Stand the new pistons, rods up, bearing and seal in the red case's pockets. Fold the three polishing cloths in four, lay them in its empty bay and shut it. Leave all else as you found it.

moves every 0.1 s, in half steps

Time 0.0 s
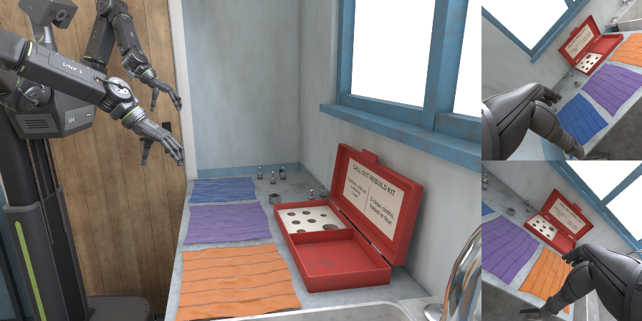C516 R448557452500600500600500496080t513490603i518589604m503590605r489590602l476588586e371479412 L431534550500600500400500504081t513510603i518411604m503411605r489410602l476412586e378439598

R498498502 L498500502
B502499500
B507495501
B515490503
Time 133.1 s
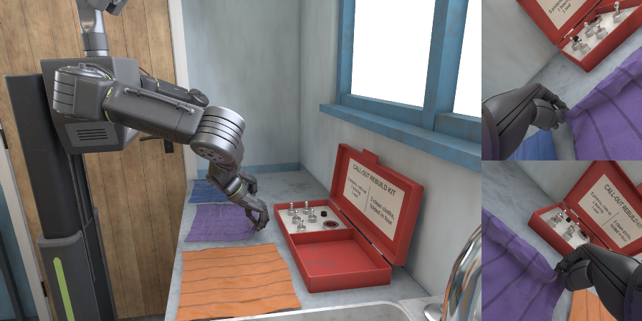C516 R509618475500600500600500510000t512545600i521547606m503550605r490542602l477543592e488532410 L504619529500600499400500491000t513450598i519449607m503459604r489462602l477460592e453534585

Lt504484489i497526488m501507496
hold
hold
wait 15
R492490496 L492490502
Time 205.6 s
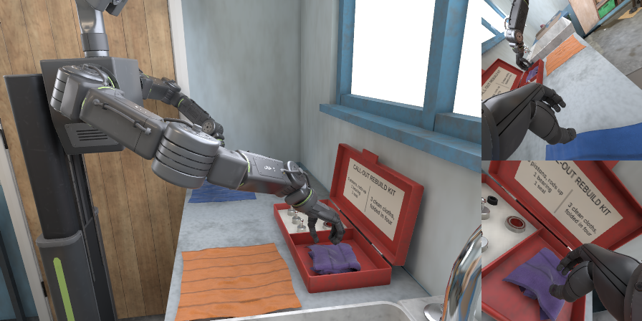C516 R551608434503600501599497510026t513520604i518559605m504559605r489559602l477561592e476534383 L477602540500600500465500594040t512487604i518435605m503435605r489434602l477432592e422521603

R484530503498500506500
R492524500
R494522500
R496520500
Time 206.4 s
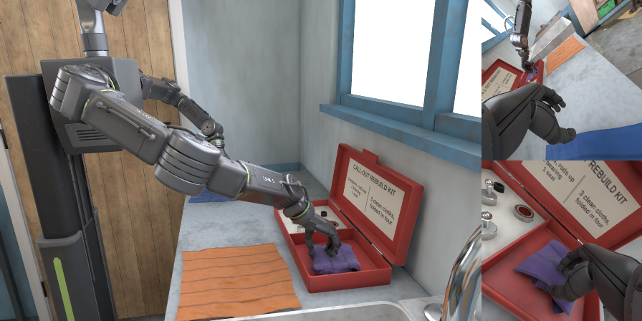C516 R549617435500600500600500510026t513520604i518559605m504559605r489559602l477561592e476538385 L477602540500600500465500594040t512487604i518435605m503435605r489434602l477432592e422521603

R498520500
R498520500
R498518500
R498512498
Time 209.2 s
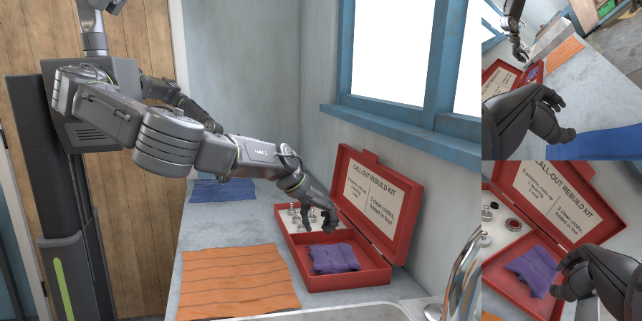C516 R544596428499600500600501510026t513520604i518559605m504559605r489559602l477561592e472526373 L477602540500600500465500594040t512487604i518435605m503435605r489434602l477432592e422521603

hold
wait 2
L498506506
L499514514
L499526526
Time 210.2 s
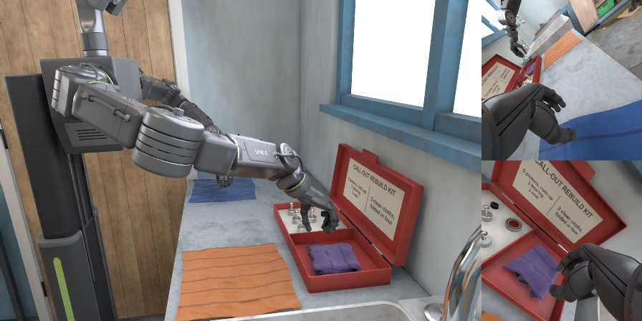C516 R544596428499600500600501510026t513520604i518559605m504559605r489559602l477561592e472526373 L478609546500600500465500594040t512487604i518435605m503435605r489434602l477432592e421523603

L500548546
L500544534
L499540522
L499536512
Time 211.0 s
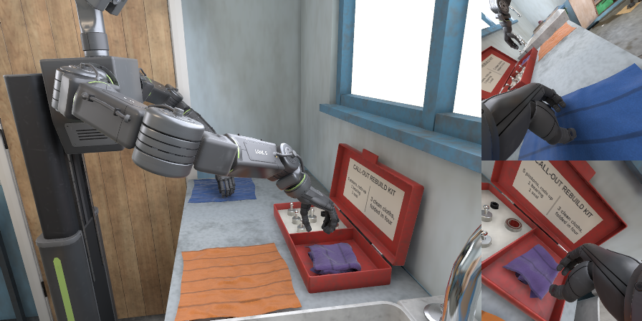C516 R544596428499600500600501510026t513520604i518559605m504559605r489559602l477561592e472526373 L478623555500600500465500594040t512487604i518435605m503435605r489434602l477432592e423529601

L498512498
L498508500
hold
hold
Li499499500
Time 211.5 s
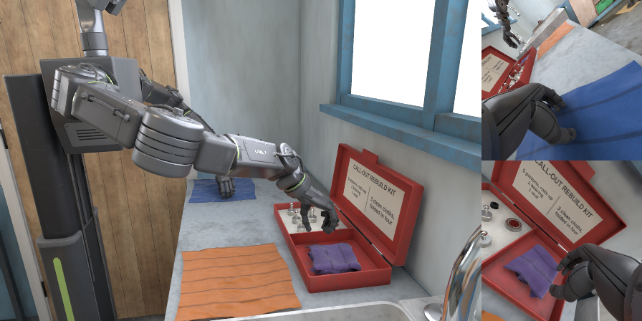C516 R544596428499600500600501510026t513520604i518559605m504559605r489559602l477561592e472526373 L478624555500600500465500594040t513487604i518435605m503435605r489434602l477432592e424530600

hold
Li499499501
hold
Lm500499501
L498502496e508496500
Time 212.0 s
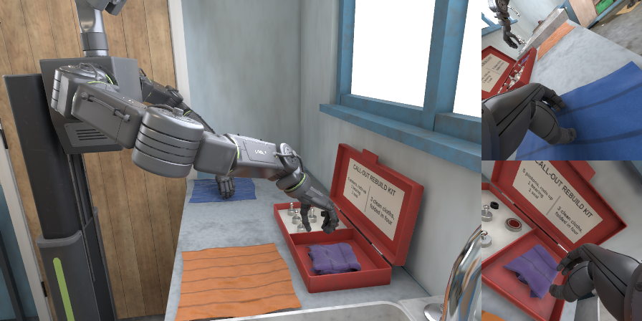C516 R544596428499600500600501510026t513520604i518559605m504559605r489559602l477561592e472526373 L478624555500600500465500594040t512487604i517435606m503434605r489434602l477432592e424530600

L499502488i500499500
L501502478500498500500
L501502472m500499500
L500502468i501498500
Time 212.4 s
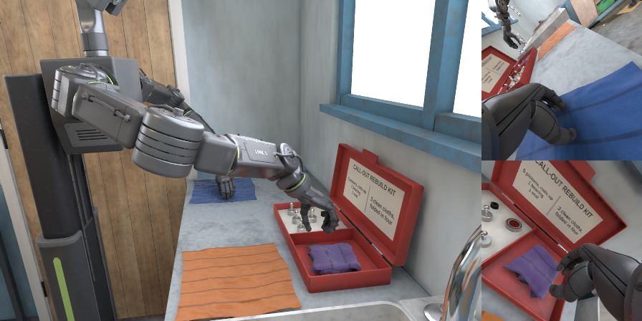C516 R544596428499600500600501510026t513520604i518559605m504559605r489559602l477561592e472526373 L478624552500600499464501593040t512487604i517435605m503435605r489434602l477432592e425529600

L500502466
L502502464
L500502466
L500502466500498500500t500499500
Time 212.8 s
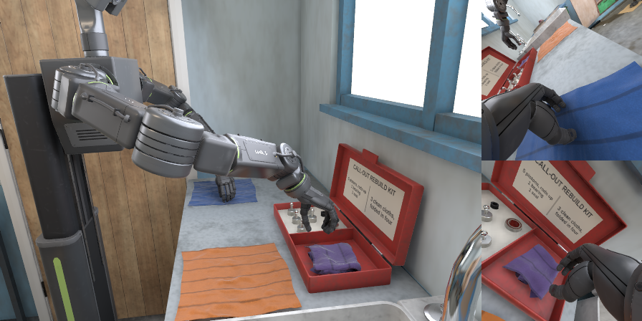C516 R544596428499600500600501510026t513520604i518559605m504559605r489559602l477561592e472526373 L479624547500600500464500593040t512488604i518435605m503435605r489434602l477432592e428530599

L500504466
L500504468
L500504470i500497500m500498501
L501504476t501498501
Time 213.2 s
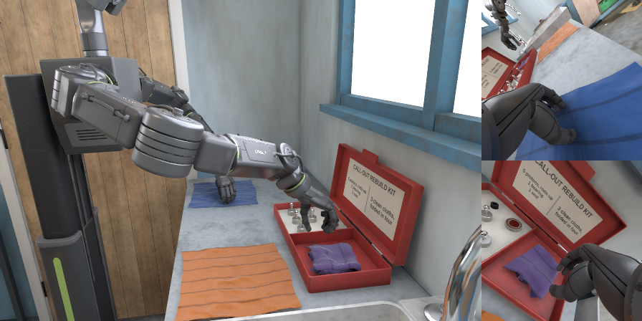C516 R544596428499600500600501510026t513520604i518559605m504559605r489559602l477561592e472526373 L479624542500600500463500593040t512488604i518435605m503435605r489434602l477432592e430531598

hold
hold
L498504496t502496500
Lt502495499
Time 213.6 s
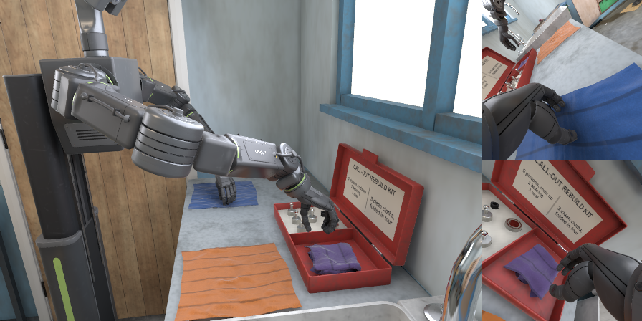C516 R544596428499600500600501510026t513520604i518559605m504559605r489559602l477561592e472526373 L479624540500600500463500593043t512489605i518433605m503435605r489434602l477432592e431531598

Lt501493499i500503500m500501500r500504500l500504500
Lt501489498i500507499m500504499r500506500l500506500
Lt501489498i500508499m500504499r500506500l500506500
Lt500494499i500505500m500504500r500505500l500505500
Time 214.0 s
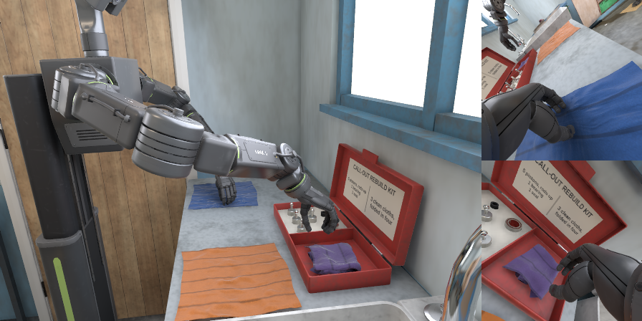C516 R544596428499600500600501510026t513520604i518559605m504559605r489559602l477561592e472526373 L480625540500600500463500593029t513480603i518438605m503438604r489440602l477438592e431531598

Lt500499500r500504500l500504500
Lt500502501m500502501r500503500l500504500
Lr500503500
L498502498t500502501l500502500
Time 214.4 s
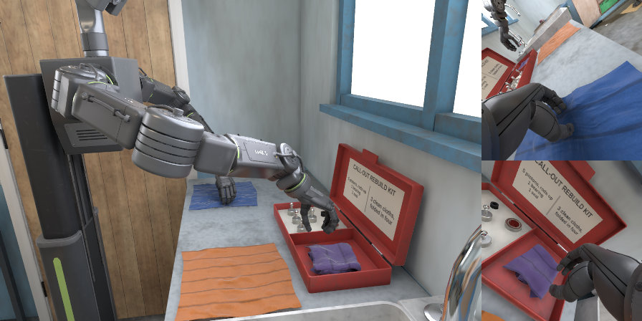C516 R544596428499600500600501510026t513520604i518559605m504559605r489559602l477561592e472526373 L480624540500600499463501593026t513479604i518440605m503441605r489445602l476443592e431531598

L497502490i500501500m500501500r500502500l500502500
L499504478m500501500e522498493
L500504462i500501500m500501500r500501500
L501504450r500501500
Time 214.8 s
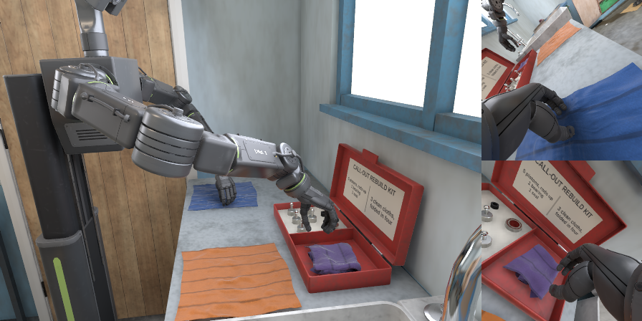C516 R544596428500600500600500510026t513520604i518559605m504559605r489559602l477561592e472526373 L480624536500600500463500593028t512483604i518442605m503443605r489446602l476444592e434531597

L503504442500498500500
L503504438
L503504438l500501500
L501504438
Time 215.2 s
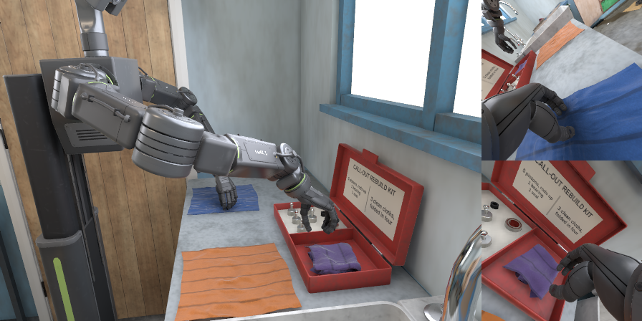C516 R544596428499600500600501510026t513520604i518559605m504559605r489559602l477561592e472526373 L481624526500600500462500593028t512483604i518443605m503443605r489447602l476445592e439532594

L501504438
L501504440t501498500
L501504440
L501504438
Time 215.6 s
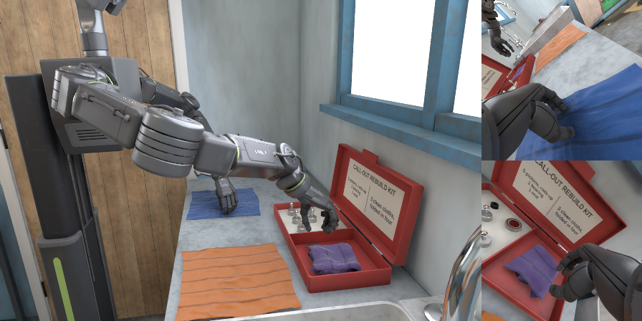C516 R544596428499600500600501510026t513520604i518559605m504559605r489559602l477561592e472526373 L481624517500600500462500593028t511484605i518443605m503443605r489447602l476445592e442537591

L503504438
L503504438
L501504440500498500500
L501504440
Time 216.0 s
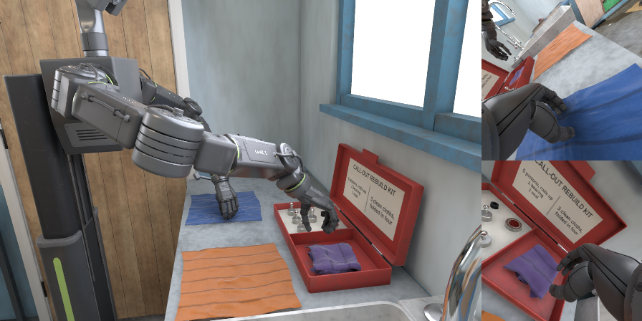C516 R544596428499600500600501510026t513520604i518559605m504559605r489559602l477561592e472526373 L482624507500600501462499593029t511484605i518443605m503443605r489447602l476445592e445543586

L501504440
L503504440
L503504440
L503504440e524524463
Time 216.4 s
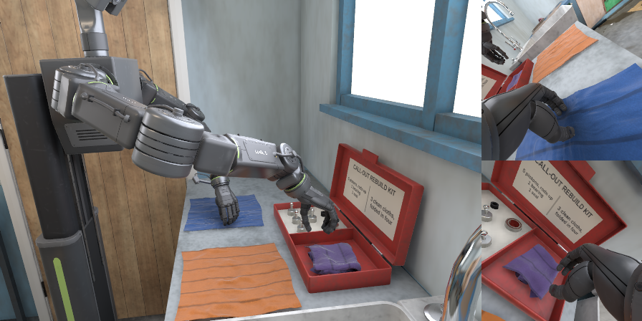C516 R544596428499600500600501510026t513520604i518559605m504559605r489559602l477561592e472526373 L483624497500600501462499592028t511484605i518443605m503443605r489447602l476445592e448548580

L503504440
L503504442
L503504442
L503504442
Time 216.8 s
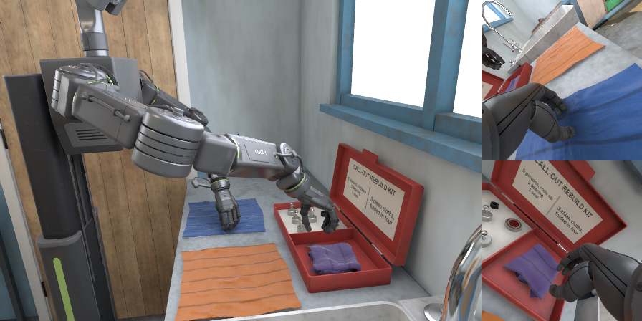C516 R544596428499600500600501510026t513520604i518559605m504559605r489559602l477561592e472526373 L483624487500600501462499592028t511484605i518443605m504443605r489447602l476445592e452552574

L503504440
L501500444
L500492458
L501482476
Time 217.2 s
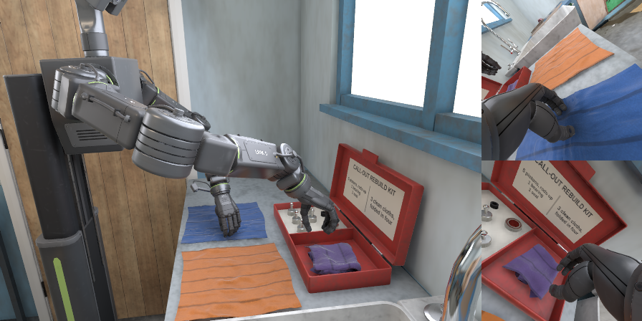C516 R545596428499600500600501510026t513520604i518559605m504559605r489559602l477561592e472526373 L484624478500600501462499592027t512482605i518442605m503443605r489447602l476445592e454555567

L499474490r500501500
L498472498t500504500i500493500m500492500r500491500l500488500
L498480500t500505500r500490500l499487500
L498490500500498500500r500490500l501490499
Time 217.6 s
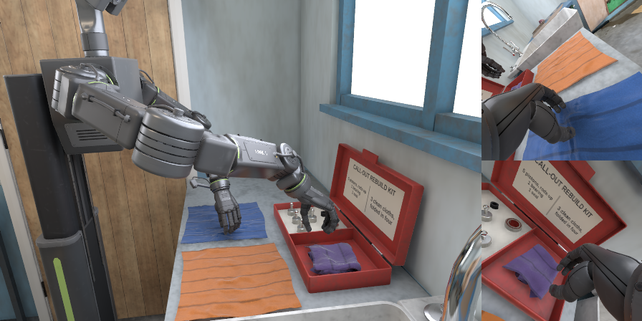C516 R544596428499600500600501510026t513520604i518559605m504559605r489559602l477561592e472526373 L484620477500600500462500592035t512485605i518437605m503437605r489440602l476436592e455554567

L498496500r500494500
hold
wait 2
R498494502 L498494502
R498484500e502486502 L498484500e504482500
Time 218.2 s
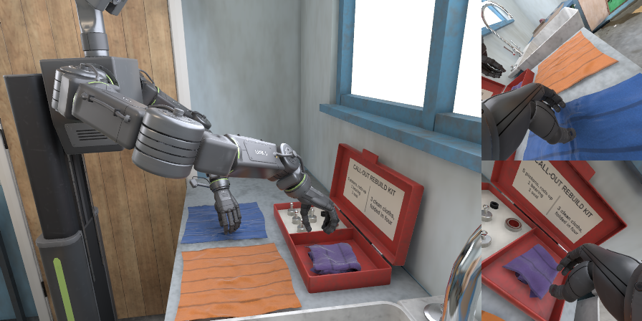C516 R545596428499600500600501510026t513520604i518559605m504559605r489559602l477561592e472526373 L484620477500600500461499592039t512487604i518435605m503435605r489434602l477432591e455555567

R498468500e502470502 L498468500e504464500
R498452500e500454502 L498452500e504450500
R496438500e500446500 L498438502e502442502
R496434502e500444500 L498436502e502442502
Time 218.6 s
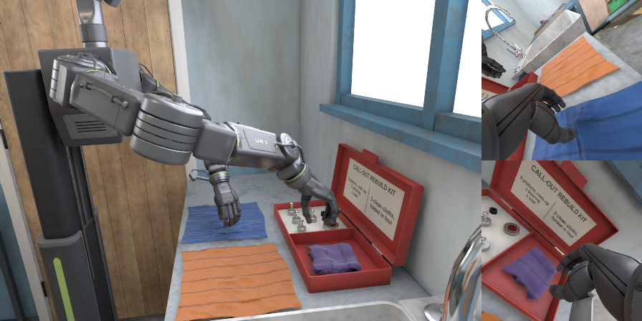C516 R545589428499600500600501510026t513520604i518559605m504559605r489559602l477561592e472520373 L484613477500600500461499592039t512487604i518435605m503435605r489434602l477432591e455547568

R498438502e502444502 L498440502e502444500
R498442502e502446502 L498444500e502446500
R498446500e502448502 L498446500e502446500
R498450500e502450502 L498448500e502448498
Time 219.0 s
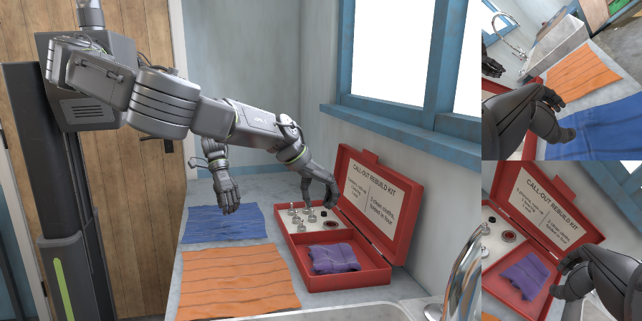C516 R545579428499600500600501510026t513520604i518559605m504559605r489559602l477561592e472510373 L484603477500600500461499592039t512487604i518435605m503435605r489434602l477432591e455538568

R498450500e502450502 L498448500e502448498
R496450502e502450502 L498448500e502448498
R496448502e502450502 L498448500e502448498
R498454502e502452504 L498454500e500450498
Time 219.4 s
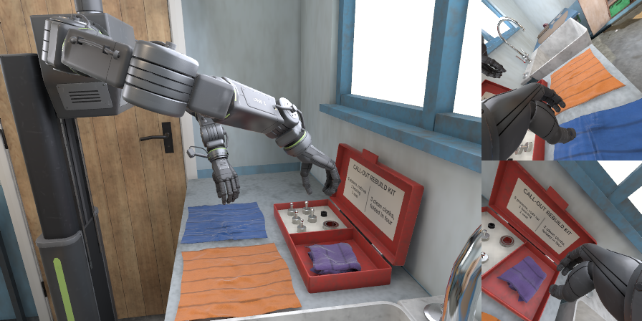C516 R544570428499600500600501510026t513520604i518559605m504559605r489559602l477561592e472501373 L484594477500600500461499592039t512487604i518435605m503435605r489434602l477432591e455529568

R498466500e502462506 L496468502e500458496
Le500476496
hold
R498496502 L498498500
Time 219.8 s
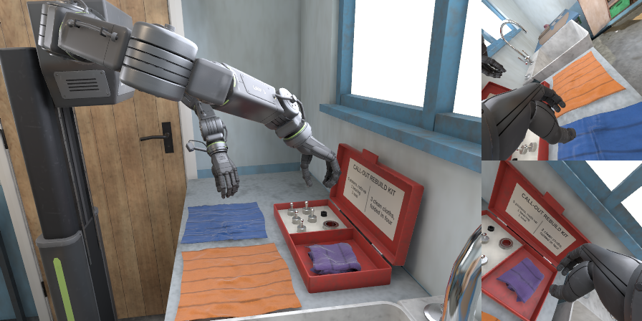C516 R545566428499600500600501510026t513520604i518559605m504559605r489559602l477561592e472497373 L484590477500600500461499592039t512487604i518435605m503435605r489434602l477432591e455524567

hold
hold
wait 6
R488502505t500496500i500504500m500504500r500504500l500504500 L494500506500498500500t500502500i500498500m500497500r500498500l500498500
R477506511t500491500i500509500m500509500r500509500l500509499 L491502513500492500500
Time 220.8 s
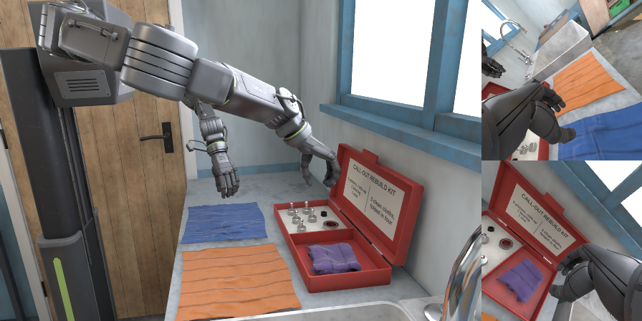C516 R544566428499600500600501510027t513519604i518560605m504559605r489560602l477562592e472497373 L484590477500600500461499592040t512487604i518434605m503434605r489434602l477432591e455524567

R461512520 L485504523500486500500r500498500
R445518527500500498500 L479506529498480498500
R428526536 L474508539498474498500
R414532543 L468510546500468498500
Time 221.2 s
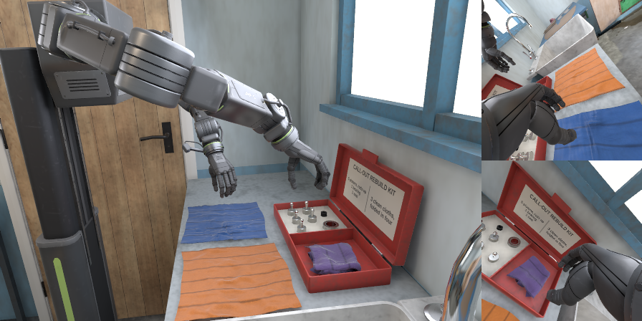C516 R537569432500600500600500510043t513511604i518567605m504567605r489568602l477570591e470499372 L481591482500600500451500587043t512488604i518433605m503432605r489432602l477431591e449527571

R401538551e490530503 L467512554500464498500
R393542556e490534507 L465514556500462498500
R389544556502500498500e491542513 L463514558500460498500
R389544556e491546517 L461514558500460498500
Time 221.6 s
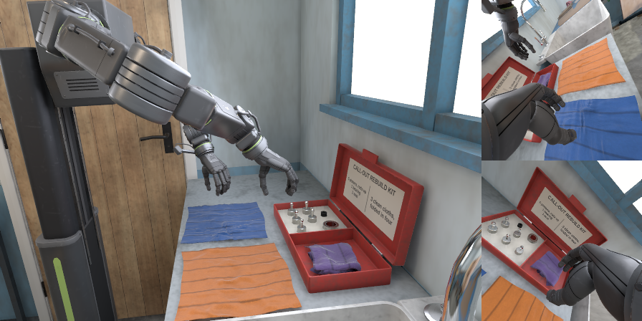C516 R519576441501600500600499510044t513511604i518567605m504567605r489568602l477570591e468505373 L476593491501600500433501575043t512488604i518433605m503432605r489432602l477431591e437530577

R389544556 L461516558500460498500
R387544556 L463516556500460498500
R387544556500500498500 L463514556500460498500
R391542554e492560538 L463514556500460498500
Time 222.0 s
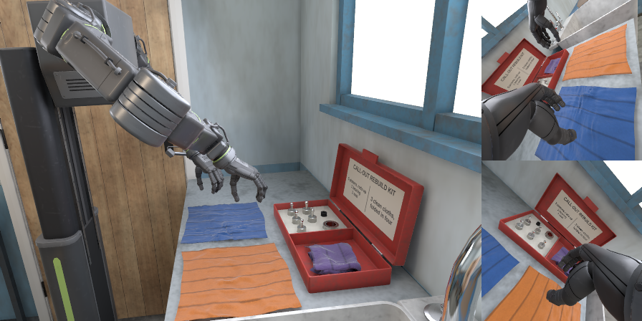C516 R501584450502600501600498509044t513511604i518567605m504567605r489568602l477570591e466515377 L470596501502600500418502557043t512488604i518433605m503432605r489432602l477431591e424531582

R408534545 L468512548500466498500
R430526536 L476510535500474498500
R445520527 L481506527500480500500
R450518531502498500500e457556516 L483506523500484500500
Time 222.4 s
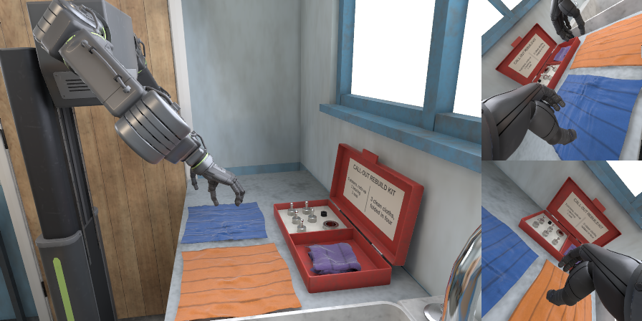C516 R487589457503600500600497509044t513511604i518567605m504567605r489568602l477570591e465523382 L465598508502600499409502541043t512488604i518433605m503432605r489432602l477431591e416531585

R446520531e386600506 L483506525500482500500
R437524529e338620510 L478508531500478498500
R429530524498500498500e335606521 L474508535500474498500
R425534526e359578531 L470510542500470498500
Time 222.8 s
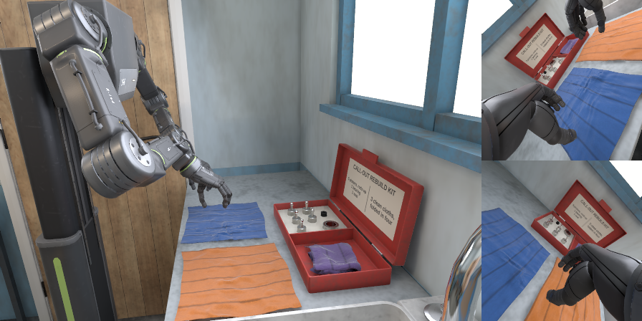C516 R478593463502600501599498510044t513511604i518567605m504567605r489568602l477570591e444540385 L462599513503600499405503530043t512488604i518433605m503432605r489432602l477431591e411530586

R425538530e382558536 L468514548500466498500
R432542532500500496500e400544537 L470520548500464498500
R439548527e414532535 L472524542500466498500
R447552523e424524532 L474532533500470498500
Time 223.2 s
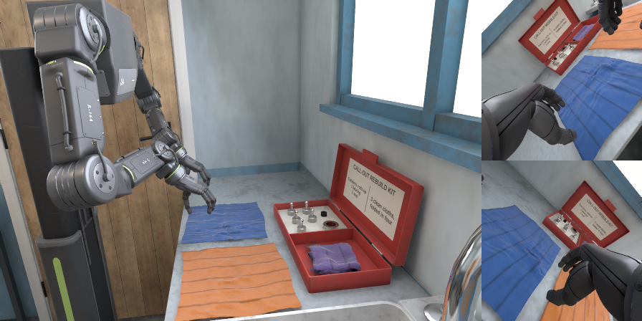C516 R466600469504600500599496510044t513511604i518567605m504567605r489568602l477570591e426548391 L457602521504600499401504510043t512488604i518433605m503432605r489432602l477431591e404529587

R455556516e429518530 L473542527500476498500
R459556514502500498500e435514529 L475550523500480498500
R463556514e439512529 L479552519500482498500
R467550512e449508529 L483548513502484498500
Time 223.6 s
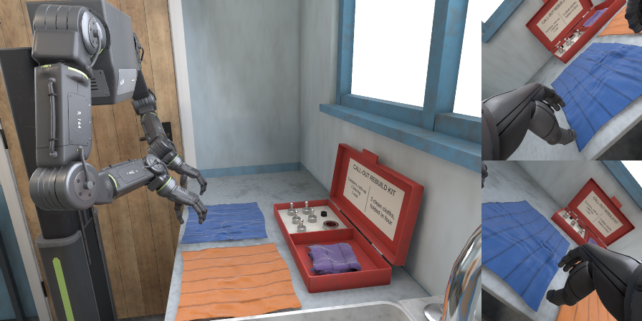C516 R459610472505600501599495510044t513511604i518567605m504567605r489568602l477570591e414551397 L453610526505600500400505496043t512488604i518433605m503432605r489432602l477431591e400530585

R472540509500500498500 L488538509502488500500
R482526505 L492526504500492500500
R490512503 L496514502500496500500
hold
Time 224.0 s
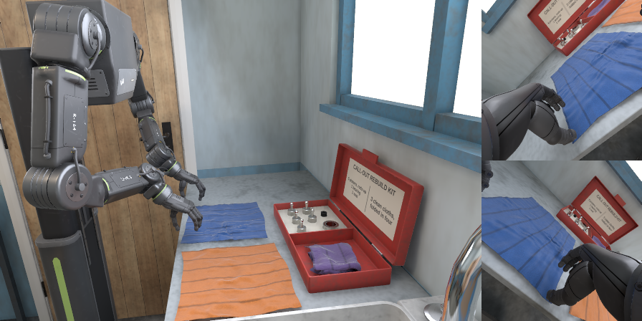C516 R455615473506600501599494510044t513511604i518567605m504567605r489568602l477570591e410552400 L452616527505600500401505491043t512488604i518433605m503432605r489432602l477431591e398533583

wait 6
L500498498
R502500498 L502498498
hold
hold
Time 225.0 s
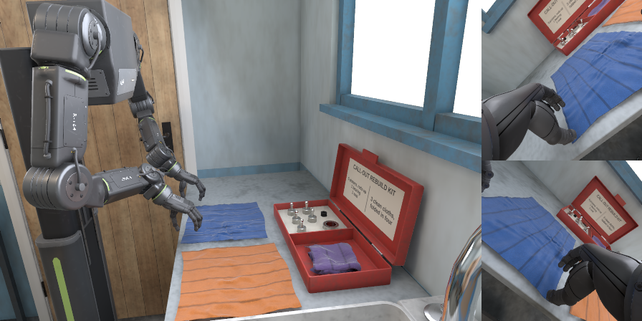C516 R456616473506600501599494510044t513511604i518567605m504567605r489568602l477570591e410552400 L452616527505600500401505490043t512488604i518433605m503432605r489432602l477431591e398533583

hold
R494508498502502492500t500498500i500503500m500503500r500503500l500502500 L494506498502500492500t500503500i500497500m500498500r500497500l500497500
R488514497501502484500t500495500i500505500m500505500r500505500l500503501 L488514497503500484500t500506500i500494500m500495500r500495500
R480522497503500478500 L480522497503500476500
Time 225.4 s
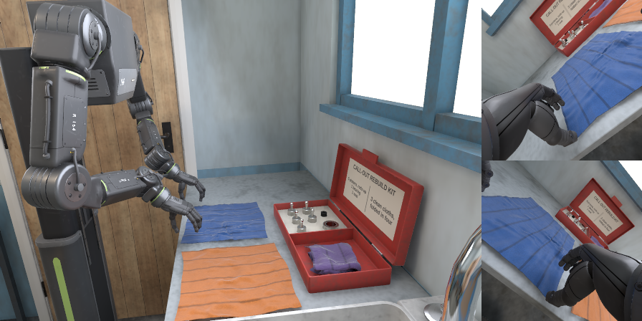C516 R455617473511599501599489509050t513508604i518571606m504571605r489571602l477573592e409552400 L452617527511599501401511490051t512492605i518429605m503429605r489428602l477428591e397534582

R476524495503500472500 L476526495503500472500
R474528495504500470500l500502500 L472528495502500470500e475520473
R474528495504500470500 L474528495504500468500e478522469
R476528497505500472500 L478526495504500470500
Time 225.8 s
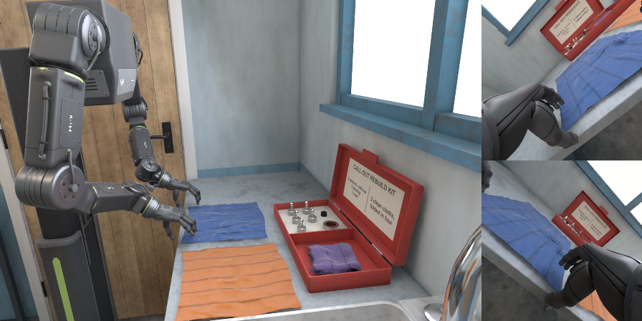C516 R451622472528596503596472509053t513506604i518572605m504572605r489573602l477575592e405552402 L448622527528596503405529491054t512494604i518427605m503427605r489427602l477428591e393537577

R480526497503500474500 L482524495503500474500
R486520497 L488520497501500484500
R494514498 L492514496
R498512498 L498510500
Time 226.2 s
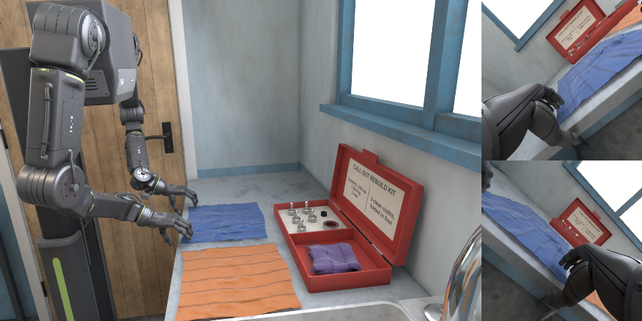C516 R449625472537593504592463509053t513506604i518572605m504572605r489573602l477575592e404552405 L446625526537593504408538491054t512494604i518427605m503427605r489427602l477428591e391540573

R500510500 L500510498
R500510500500500500500 L502510500
R500510498 L502510500
R500510498 L500508500
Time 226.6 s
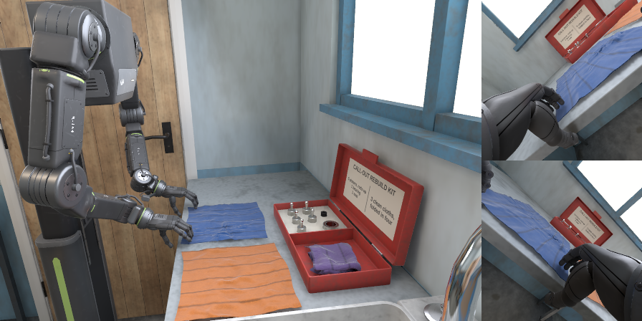C516 R449627472537593504592463509053t513506604i518572605m504572605r489573602l477575592e404553406 L446627526537593504408537491054t512494604i518427605m503427605r489427602l477428591e391540572

R500508498 L500508500
R500506500 L500506498
hold
hold
hold
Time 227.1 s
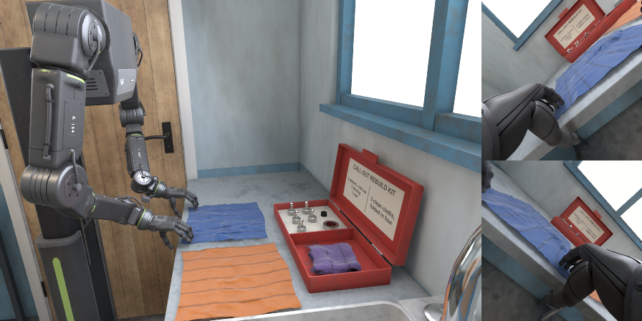C516 R449628472537593503592463509054t513506604i518572605m503573605r489573602l477575592e404553406 L446628526537593504408537491055t512494604i518427605m503427605r489427602l477428591e391541571

hold
Lm500501501
L500500500
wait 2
Rt500503500i500499500r500496500l500495500 Lt501497500i500502501m500501500r500504500l500502500
Rt500511500i500495500m500497500r500495500l500494500 L498500500t501489499i500507500m500503499r500506500l500504500
R500500498t500504500m500495500r500497500l500497500 Lt500496500i500504500m500505500r500503500l500502500
R498500498t500508500i500495500m500496500r500497500l500498500 L496500498t500492500i500505500m500504500r500504500l500503500
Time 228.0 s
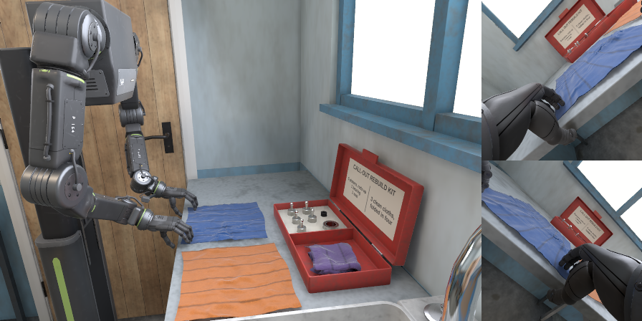C516 R449627472537593504592462509045t513513604i518570605m503572605r489569602l477570592e404553406 L446627527537593504408538491045t513488604i518430605m503429605r489432602l477431592e391541571

Rt499500500i500498500m500498500 L496498498t500499500i500502500m500502500r500502500l500501500
R496500498t500502500i500495500m500495500r500496500l500496500 L494498498t500498500i500505500m500505500r500504500l500503500
L494498498i500505500m500505500
R496498498t500503500i500495500m500495500r500496500l500496500 Lt500497500i500505500m500505500r500504500l500504500
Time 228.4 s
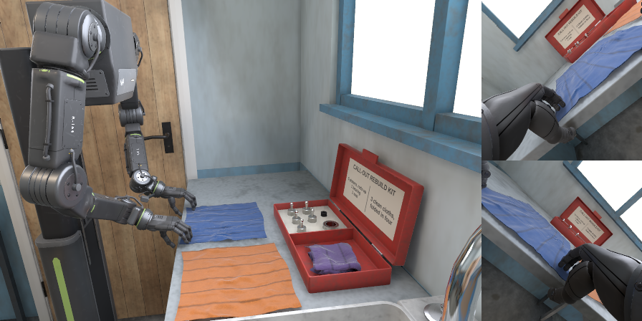C516 R449627472537593504592462509041t513514604i518568606m503570605r489566602l477567592e404553406 L445627526537593504408538491041t513486604i518433605m503431605r489435602l477433592e391541571

Ri500495500m500495500r500497500 L496498498i500505500m500505500
Rt500504500i500495500m500495500r500496500l500496500 L494498498t500496500i500505500m500505500r500504500l500504500
R498500498i500494500m500495500r500497500 Lt500497500i500505500m500505500
R496500498t500504500i500494500m500495500r500496500l500496500 L494500498t500497500i500505500m500505500r500504500l500504500
